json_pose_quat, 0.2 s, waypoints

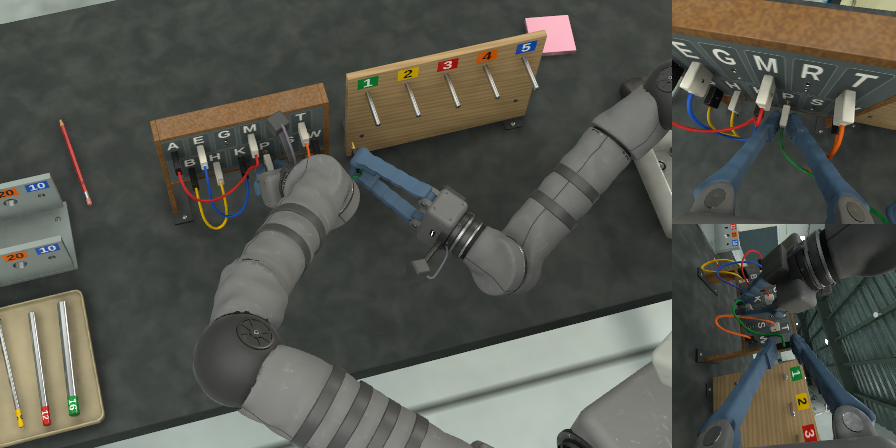R 596 79 187, 93 35 12, -11 -4 99, 21. L 695 175 117, 64 -5 -77, -24 -96 -13, 9. Camera -50 572 1585, 38 -26 -89, -56 -83 0
{"right": {"position": [0.596, 0.079, 0.187], "rotation": [0.427, 0.379, 0.545, 0.614], "gripper": 0.021}, "left": {"position": [0.695, 0.175, 0.117], "rotation": [0.021, -0.931, 0.135, -0.339], "gripper": 0.009}}

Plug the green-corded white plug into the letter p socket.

{"right": {"gripper": 0.000}, "left": {"position": [0.701, 0.173, 0.118], "rotation": [0.022, -0.928, 0.140, -0.345], "gripper": 0.000}}
